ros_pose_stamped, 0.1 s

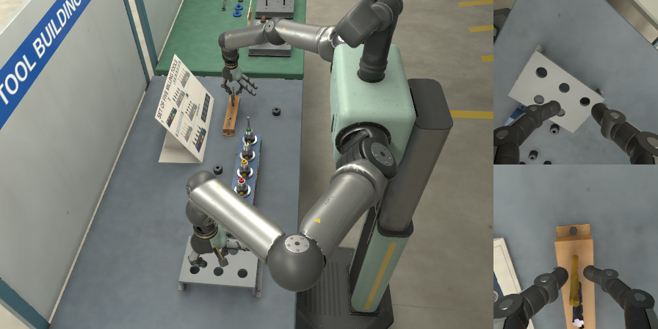R 522 -654 78, 0 0 -100, -100 2 0, 15, tips 0 -17 145, 23 103 129, 0 16 147, -23 100 131. L 452 349 316, 1 0 -100, 85 52 1, 32, tips 0 26 145, 23 -103 129, 0 -24 146, -23 -102 129. Base. Camera 259 891 1346, 9 -65 -75, -99 -9 -5
right_pose: {position: {x: 0.5215, y: -0.6536, z: 0.0784}, orientation: {x: -0.700, y: 0.714, z: 0.000, w: 0.002}}
right_gripper: {position: 0.0152}
right_thumb: {thumb_x: 0.0000, thumb_y: -0.0172, thumb_z: 0.1449}
right_index: {index_x: 0.0230, index_y: 0.1026, index_z: 0.1288}
right_middle: {middle_x: 0.0000, middle_y: 0.0157, middle_z: 0.1470}
right_ring: {ring_x: -0.0230, ring_y: 0.1001, ring_z: 0.1315}
left_pose: {position: {x: 0.4523, y: 0.3491, z: 0.3155}, orientation: {x: 0.489, y: 0.872, z: 0.001, w: 0.004}}
left_gripper: {position: 0.0318}
left_thumb: {thumb_x: 0.0000, thumb_y: 0.0259, thumb_z: 0.1450}
left_index: {index_x: 0.0230, index_y: -0.1029, index_z: 0.1287}
left_middle: {middle_x: 0.0000, middle_y: -0.0236, middle_z: 0.1464}
left_ring: {ring_x: -0.0230, ring_y: -0.1022, ring_z: 0.1294}
base: {forward: 0.0000, left: 0.0000, turn_left: 0.000}

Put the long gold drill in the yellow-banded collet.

right_pose: {position: {x: 0.5218, y: -0.6532, z: 0.0789}, orientation: {x: -0.700, y: 0.714, z: -0.001, w: 0.002}}
right_gripper: {position: 0.0052}
right_thumb: {thumb_x: 0.0000, thumb_y: -0.0125, thumb_z: 0.1449}
right_index: {index_x: 0.0230, index_y: 0.1022, index_z: 0.1292}
right_middle: {middle_x: 0.0000, middle_y: 0.0103, middle_z: 0.1469}
right_ring: {ring_x: -0.0230, ring_y: 0.1021, ring_z: 0.1294}
left_pose: {position: {x: 0.4524, y: 0.3491, z: 0.3156}, orientation: {x: 0.489, y: 0.872, z: 0.001, w: 0.005}}
left_gripper: {position: 0.0323}
left_thumb: {thumb_x: 0.0000, thumb_y: 0.0258, thumb_z: 0.1450}
left_index: {index_x: 0.0230, index_y: -0.1033, index_z: 0.1282}
left_middle: {middle_x: 0.0000, middle_y: -0.0237, middle_z: 0.1464}
base: {forward: 0.0000, left: 0.0002, turn_left: 0.000}
